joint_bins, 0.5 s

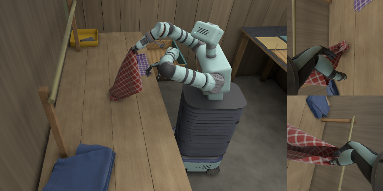R joints 131 22 -62 68 95 -111 43, 571 86 1223, 52 -47 -71, 67 75 0, 0, tips 10 35 105, 18 39 104, 3 41 107. L joints 119 35 -82 120 113 -130 123, 441 16 987, 19 50 -85, -93 37 1, 61, tips 12 -3 105, 18 -76 105, 4 -76 105. Torso joints 170. Base. Camera 541 1262 1893, -3 -75 -66, -100 0 4

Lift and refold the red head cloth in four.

128 128 128 128 128 128 128 0 128 128 128 128 128 128 128 128 128 128 128 128 128 128 128 128 193 128 128 128 128 128 128 128 128 128 128 128 128 128
